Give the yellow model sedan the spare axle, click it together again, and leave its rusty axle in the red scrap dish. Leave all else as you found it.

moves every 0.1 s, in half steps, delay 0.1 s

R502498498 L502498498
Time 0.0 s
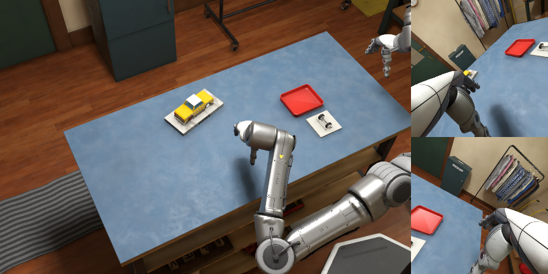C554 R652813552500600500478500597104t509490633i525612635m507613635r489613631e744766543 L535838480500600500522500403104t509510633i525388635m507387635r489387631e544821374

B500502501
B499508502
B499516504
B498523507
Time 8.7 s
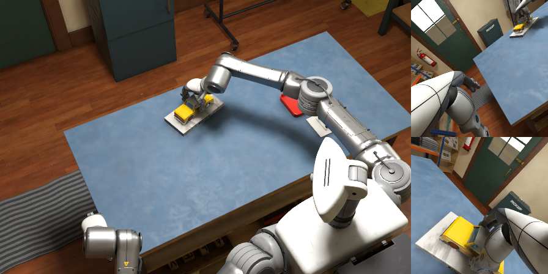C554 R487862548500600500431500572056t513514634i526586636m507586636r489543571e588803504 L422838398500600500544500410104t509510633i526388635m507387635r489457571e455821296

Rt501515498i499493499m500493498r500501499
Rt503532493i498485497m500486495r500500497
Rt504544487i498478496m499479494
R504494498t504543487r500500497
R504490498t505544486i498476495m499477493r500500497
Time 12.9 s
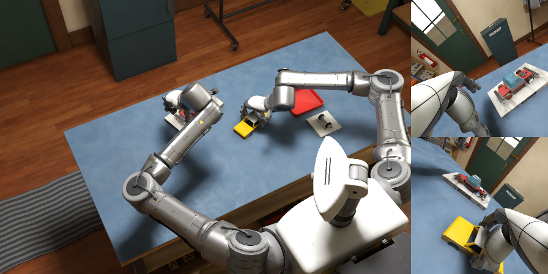C554 R544871533500600500431500572053t513517634i526585635m507585635r489547560e647803510 L478842524499600500566501425100t509507634i525391636m507391636r489456571e457818431

Rt503544486m499478494 L539510592504494500500
Rt503544486 L535518586504494500500
Rt503544486 L526526563
Rt503544486 L514532538
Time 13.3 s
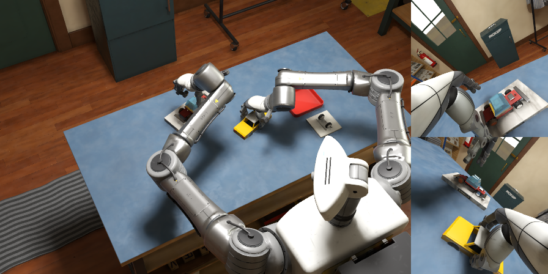C554 R544871533500600500431500572053t513517634i526585635m506585635r489547560e647803510 L487846546498600500569501427100t509507634i525391636m507391636r489456571e473815445

Rt503544486 L503526514
Rt503544486
Rt503544486
Rt503544486 L496500496
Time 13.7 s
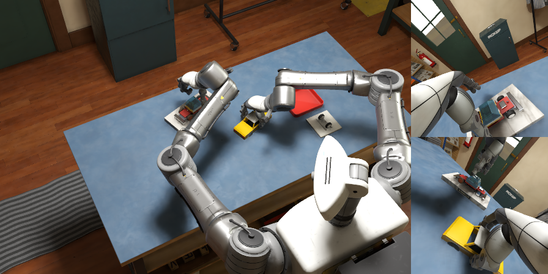C554 R544871533500600500431500572053t513517634i526585635m506585635r489547560e647803510 L488849548498600501569502427100t509507634i525391636m507391636r489456571e475817446

Rt503544486
Rt503544486
Rt503544486
Rt503544486
R498498498t503544486
R496498498t503544486 L499496494
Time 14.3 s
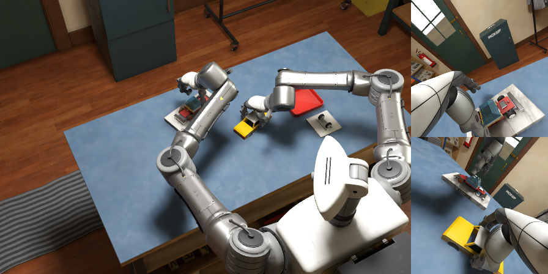C554 R544871533500600500431500572053t513517634i526585635m506585635r489547560e647803510 L488849548498600502569502427100t509507634i525391636m507391636r489456571e475817446

R496498496t503544486
Rt503544486
Rt503544486
Rt503544486
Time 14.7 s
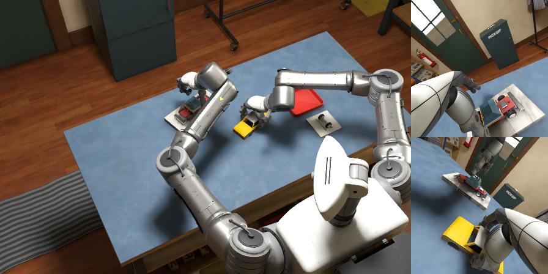C554 R543871533500600500431500572053t513517634i526585635m506585635r489547560e647803510 L488849548499600502569502427100t509507634i525391636m507391636r489456571e475817445

Rt501530493i499484497m500485496 L498502496t500499500m500501500
Rt500507500i500496500m500496500 L498518498t501495500i500503500m500505500
Rt500499500i500501500m500501500 L498534498t501492500i500507500m500508500
R498496498 L498544498t502490500i500509500m500511500
Rt500500499i500501500m500501500 L498546498t502490500i500509499m500511500
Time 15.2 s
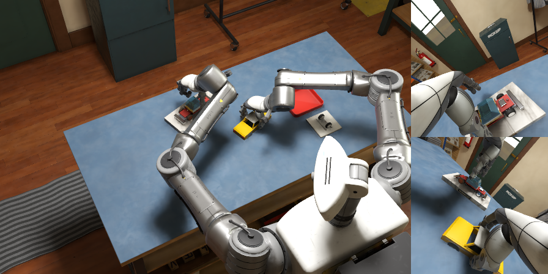C554 R543871532500600500431500572056t513514634i526586636m506586636r489547560e647803510 L487855548498600501569502427088t510501634i525397636m507397636r489456571e475821445

R500494498i500501500m500501500 L498540496500500500500t502490500i500509499m500511500
Rt500498500i500504500m500504500 L500528496t502490500i500509500m500511500
Rt499493500i500507500m500507500r500498504 L500516496t502490500i501509500m500511500
Rt498491500i500509500m500509500r500499505 L500508498t502490500i500510500m500511500
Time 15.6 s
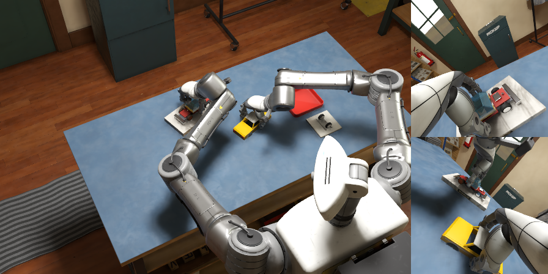C554 R543870533500600500431500572061t512512634i526589636m506589636r489547560e647802510 L487863548499600501569502427063t512488634i525408636m507411636r489456571e476824444

Rt499491500i500510500m500510500r500499506 Lt502490500i500511500m500511500
Rt499492500i500511500m500511500r500499506 Lt501491500i500511500m500506500
Rt499492500i500511500m500511500r500499505 L498498496t500500499i500499500m500502499
Rt499491500i500510500m500511500r500498504 Lt500494499i500500499m500504498r500500498
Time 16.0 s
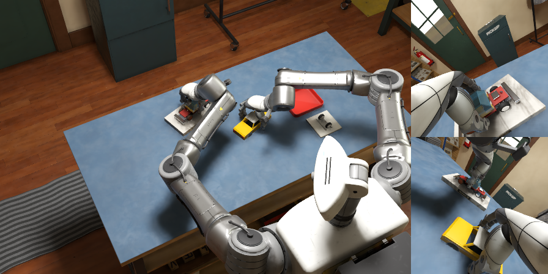C554 R543870533500600500431500572088t510500634i526604636m507604636r489544569e647802510 L487864548498600501569502427048t513483634i526419636m507419636r489456571e476825444

Rt498490499i500508499m500509499 Lt501488498i499502499m500506498r500500497
Lt501486498i499505499m500507498r500500497
Rm500502500 Lt501485498i500507499m500509498r500500497
L500494498t501485498i500507499m500510498r500500497
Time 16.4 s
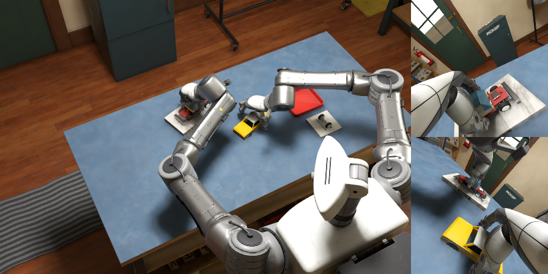C554 R543870533500600500431500572104t509491633i526612635m507613635r489543571e647802510 L487864548499600501569502427047t513481634i525418635m507419635r489456568e476825444

L500488498t501486498r500500497
L500480498t501485498r500500497
L500472496t501485498r500499497
R500492498 L500466496t501485498r500499497
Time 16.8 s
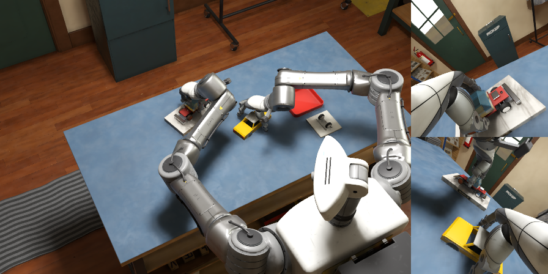C554 R543870533500600500431500572104t509490633i526612635m507612636r489543571e647802510 L487861548499600501569502427046t513482634i526419635m507419636r489456565e476823444

R500472498 L498460496t501485498r500499497
R498450496 L494452495t501485498
R498432496 L487448489t501485498r500499498
R490426497 L470452477t501485498
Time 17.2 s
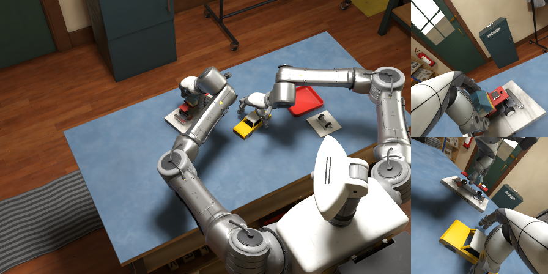C554 R543863533500600500431500572104t509490633i526612635m507612636r489543571e648797510 L487852548498600501569502427046t513482634i526419635m507419636r489455561e474819445

R468434501 L444466460t501485498r499499499
R441452504 L421482446498500498500t501485498e438500456
R417472506 L410494439t501485498e431502445
R403486508 L406498436t501485498
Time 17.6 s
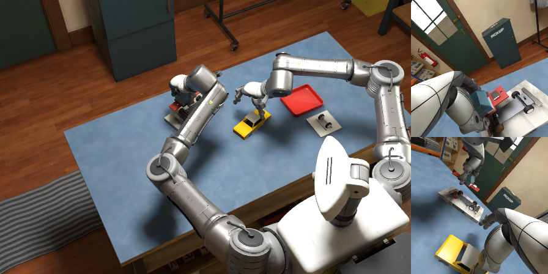C554 R532850534500600499431501572104t509490633i526612635m507612636r489543571e637793512 L471846537499600501569502427046t513482634i526419635m507419636r489454560e461819435

R397494508 L406498436t501485498
R397498508 L408496436t501485498
R399498508 L410498437498500500500t501485498
R399498508 L410498437t501485498e452496437
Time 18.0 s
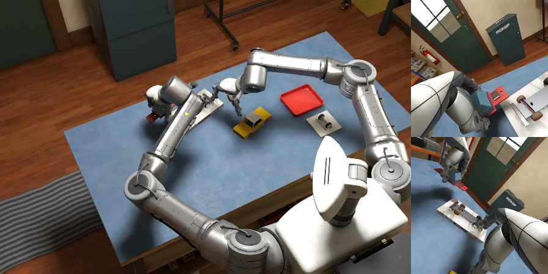C554 R512850536501600499431501572104t509490633i526612635m507612636r489543571e614794512 L453846525499600501569501427046t513482634i526419635m507419636r488454560e448820420

R399500508 L410498437498500498500t501485498e454490435
R399502508 L412500437t501485498
R405508508 L414502441t501485498i499505500
R419514508 L425506448t501485498
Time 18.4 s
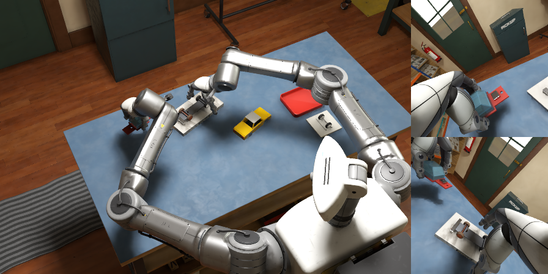C554 R489850538501600499431502572104t509490633i526612635m507612636r489543571e590796505 L433847512500600500569500427046t513482634i526419635m507419636r488454560e438819405

R447522507 L446512460t501485497
R471524505 L470516475t501485498
R492514503504500504500 L489508489t501485498
Lt501485498i500506499
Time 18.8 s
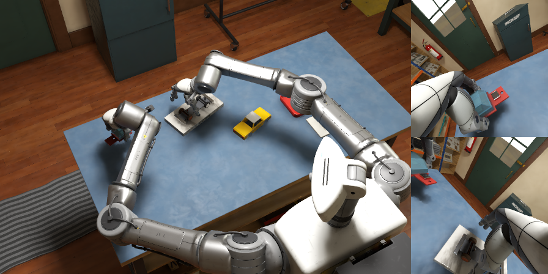C554 R478855540501600499431501572104t509490633i526612635m507612636r489543571e581798501 L422850505500600500569500427046t513481634i525419636m507419636r488454560e436820399

R504498498 Lt501485498
Lt501485498
Lt501485498
Lt501485498
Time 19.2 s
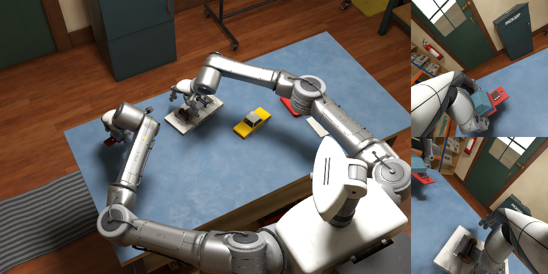C554 R478855540500600500431500572104t509490633i526612635m507612636r489543571e581799501 L422850505500600500569500427046t513482634i526419636m507419636r488454560e436820398

Lt501485498
Lt501485498
R506496499 L506496501t501485498
R508496499 L508496503t502485498
Lt502485498
